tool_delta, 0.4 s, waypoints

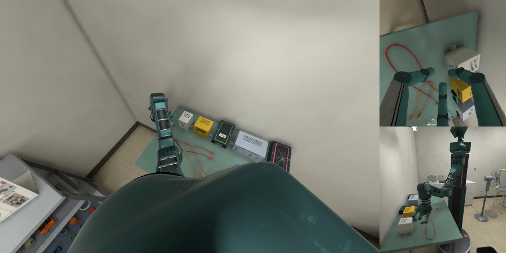R -119 661 457, 38 89 24, 87 -44 24, 30, tips 0 -28 152, 18 11 152, -18 11 152. Base. Head -38 57. Camera 784, 0 84 54, 100 0 0

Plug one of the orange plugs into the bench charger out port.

R424505501484490554499t500505500i502501501m498501501
